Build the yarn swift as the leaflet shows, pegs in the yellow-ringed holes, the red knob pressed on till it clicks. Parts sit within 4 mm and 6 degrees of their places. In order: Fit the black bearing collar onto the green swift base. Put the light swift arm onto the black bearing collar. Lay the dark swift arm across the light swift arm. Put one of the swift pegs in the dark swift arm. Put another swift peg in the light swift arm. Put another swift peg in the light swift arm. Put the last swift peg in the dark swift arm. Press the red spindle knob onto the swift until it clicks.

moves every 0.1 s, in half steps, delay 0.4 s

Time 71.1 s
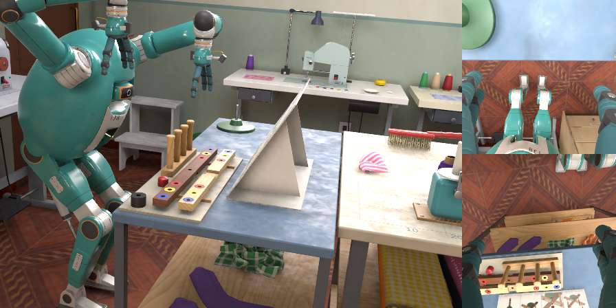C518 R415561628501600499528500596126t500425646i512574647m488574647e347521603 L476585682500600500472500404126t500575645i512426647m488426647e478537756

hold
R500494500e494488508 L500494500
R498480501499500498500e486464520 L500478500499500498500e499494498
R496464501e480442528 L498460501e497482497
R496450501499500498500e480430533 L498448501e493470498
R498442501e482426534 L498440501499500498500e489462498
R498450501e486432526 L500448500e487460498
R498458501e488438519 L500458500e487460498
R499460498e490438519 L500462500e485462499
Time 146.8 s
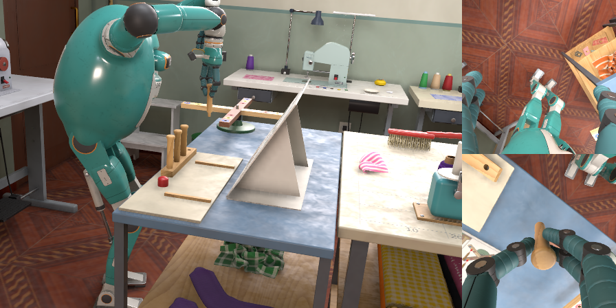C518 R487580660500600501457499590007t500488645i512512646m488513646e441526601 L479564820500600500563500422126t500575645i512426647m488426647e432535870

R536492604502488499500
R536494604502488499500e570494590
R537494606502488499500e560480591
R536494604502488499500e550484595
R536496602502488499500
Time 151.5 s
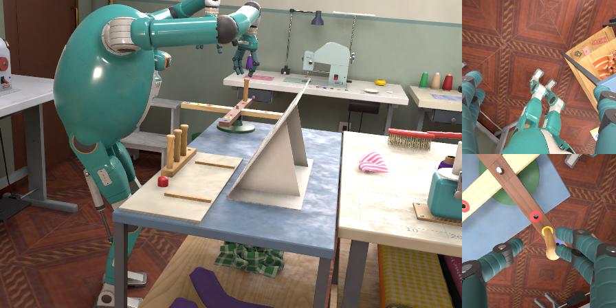C518 R517575747498600503431497572037t500472645i512527647m488527646e493532676 L479564820500600500563500422126t500575645i512426647m488426647e431535870

R466500397499508503500
R467504399498508501500
R467502399498510501500
R466502402499510503500
R466504402498510501500
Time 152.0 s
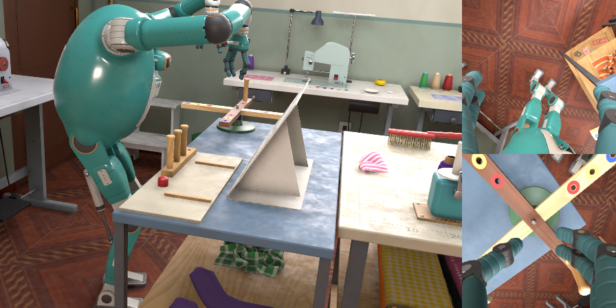C518 R507574716499600503437497578038t500472645i512528647m488527646e488530647 L479564820500600500563500422126t500575645i512426647m488426647e431535870

R466506402498510501500
R467506399498510501500
R467506399498512501500
R467506399500512500500
R466508402500510500500
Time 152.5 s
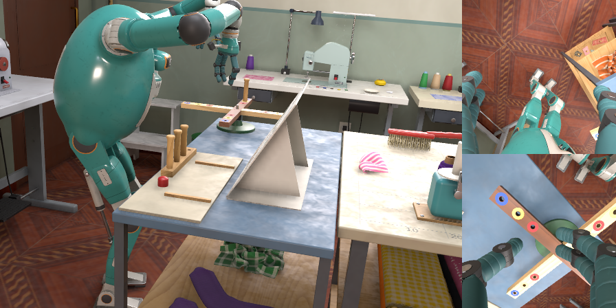C518 R498575689500600502445498583038t500472645i512528647m488527646e472529622 L479564820500600500563500422126t500575645i512426647m488426647e431535870

R466510402498510501500
R467510401498510501500
R467510399498510501500
R465510400498508501500
R465512400500508500500
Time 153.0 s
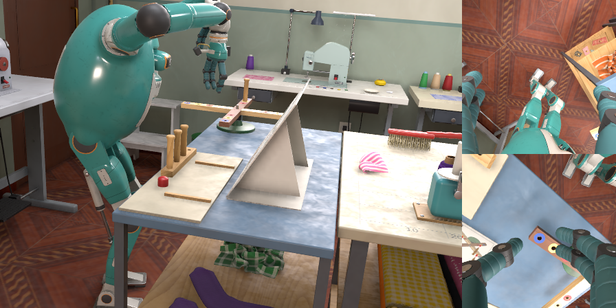C518 R488577662500600502453499589038t500472645i512528647m488527646e445524603 L479564820500600500563500422126t500575645i512426647m488426647e431535870

R467514401500508500500e412468510
R467516401498508501500e426474513
R467520401497506499500e438478516
R467524406497506499500e448482514
R472526421
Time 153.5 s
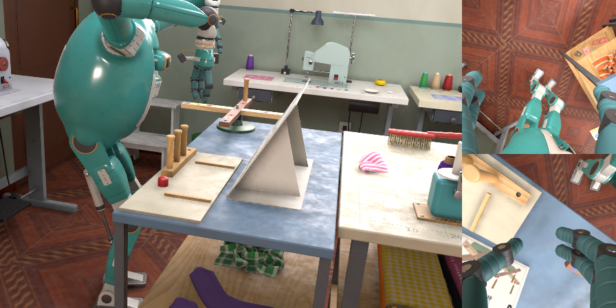C518 R479580634500600501461499592038t500472645i512528647m488527646e416513600 L479564820500600500563500422126t500575645i512426647m488426647e431535870

R478528438
R487526464
R495522485
R499514496
R500506500
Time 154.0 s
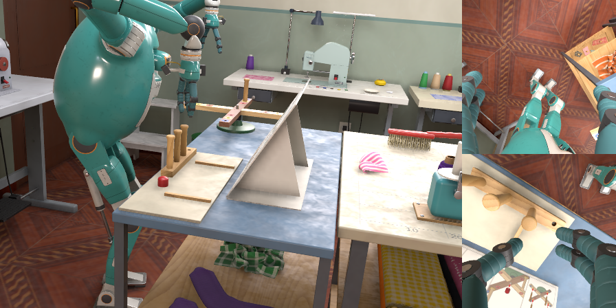C518 R471587610500600500465500594038t500472645i512528647m488527646e400508604 L479564820500600500563500422126t500575645i512426647m488426647e431535870

hold
hold
R500524500t500504500i500495500m500496500
R500546500t500512500i500488500m500488500
R501552502i500488500
R501544502t500512500i500487500m500488500
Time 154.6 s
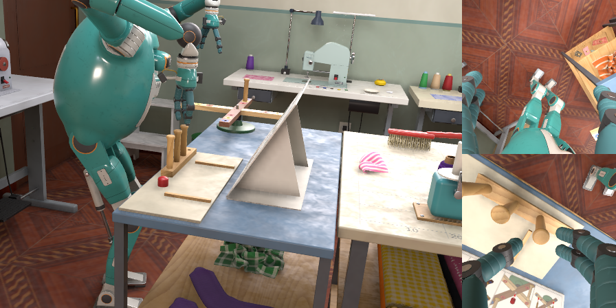C518 R470591607500600500466500594038t500472645i512528647m488527646e399508604 L479564820500600500563500422126t500575645i512426647m488426647e431535870

R500530500t500502499i500498499m500499499
R499516498t500506498i500495498m500495499
R500506500t500501500i500499500m500498500
Rt500505499i500495499m500496499
Rt500508497i500492498m500493498
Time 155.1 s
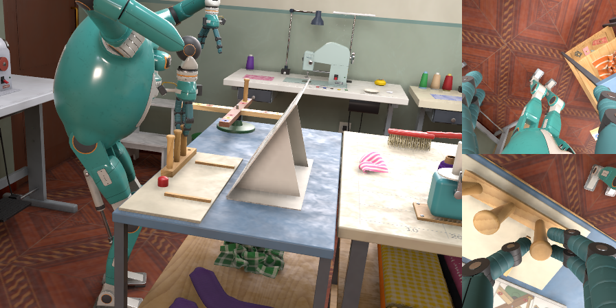C518 R470601607500600500465500594015t500483645i512516647m488516647e403509603 L479564820500600500563500422126t500575645i512426647m488426647e431535870

Rt500512495i500490496m500491497
hold
hold
R500500500
R500498500
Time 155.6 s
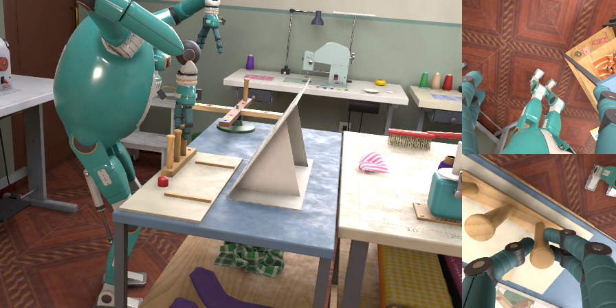C518 R470603607500600500466500594009t500487645i512512646m488514646e404509602 L479564820500600500563500422126t500575645i512426647m488426647e431535870

R500492500
R500482500
R500468500e484500503
R500456500e480500503
R500454500
R500456500
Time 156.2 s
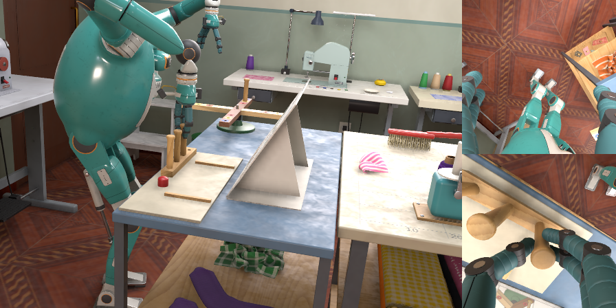C518 R470602607500600500466500594007t500488644i512512646m488513646e404509603 L479564820500600500563500422126t500575645i512426647m488426647e431535870

R500474500
hold
hold
hold
R510488511
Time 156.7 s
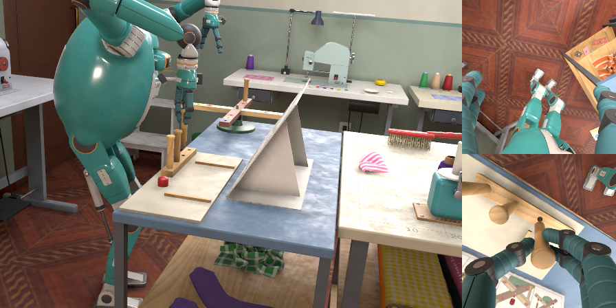C518 R470592607500600500466500594007t500488644i512512646m488513646e399508604 L479564820500600500563500422126t500575645i512426647m488426647e431535870

R522476526
R536472547
R548474564
R558476575
R565478581502502499500
R568482584
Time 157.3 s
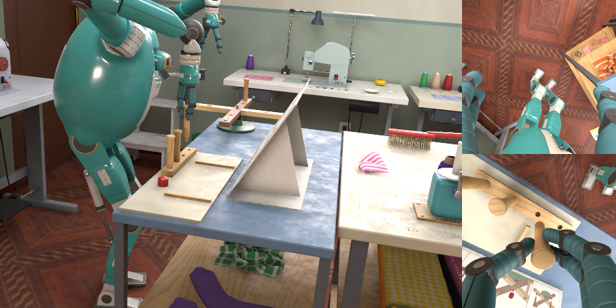C518 R472588610500600500466500594007t500488644i512512646m488513646e401508603 L479564820500600500563500422126t500575645i512426647m488426647e431535870

R566484587
R566486587
R568486586502498499500
R566488587e609540527
R566488587502500499500e607530539
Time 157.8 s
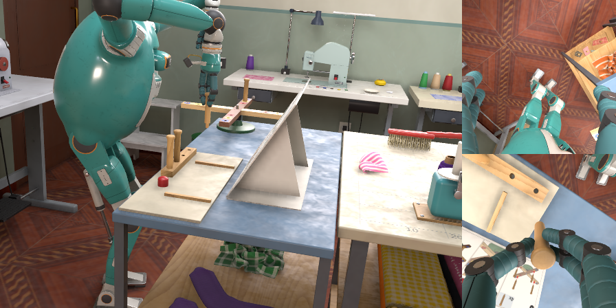C518 R486582627500600500466500594007t500488644i512512646m488513646e420516599 L479564820500600500563500422126t500575645i512426647m488426647e432535870

R566490587
R567492589
R566492587
R566496587502500499500
R566496587
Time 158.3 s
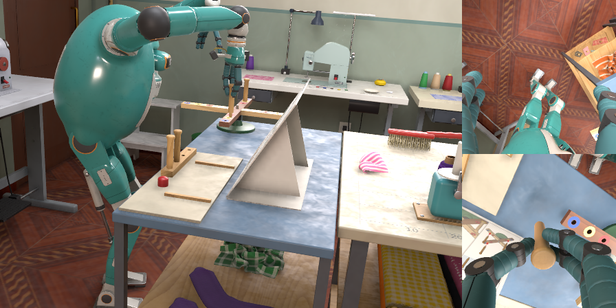C518 R506578653500600502466499594007t500488644i512512646m488513646e449527605 L479564820500600500563500422126t500575645i512426647m488426647e432535870

R566496587
R566500587501500497500
R566502587
R566504585
R563510582
